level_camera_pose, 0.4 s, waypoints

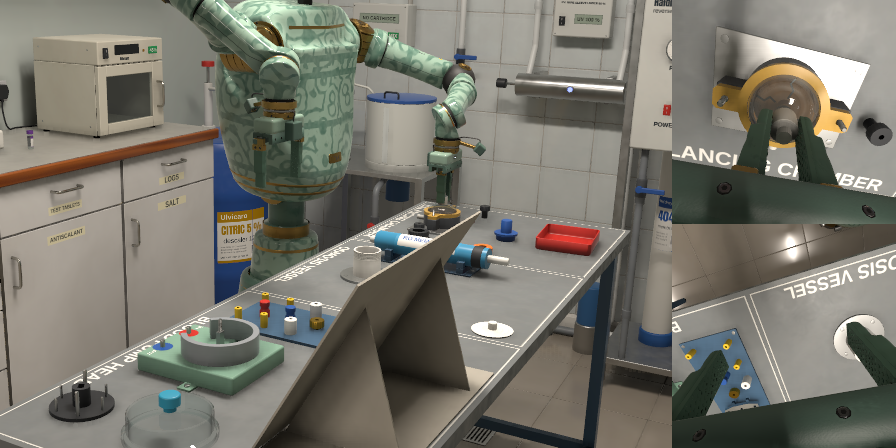R -105 377 1765, 0 100 0, 52 0 85, 110. L 288 524 2245, -1 100 0, -47 0 -88, 23. Base. Camera 601, 1 26 97, 100 -3 0
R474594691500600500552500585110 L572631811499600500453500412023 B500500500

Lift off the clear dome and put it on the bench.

L574623811499600500453500412014
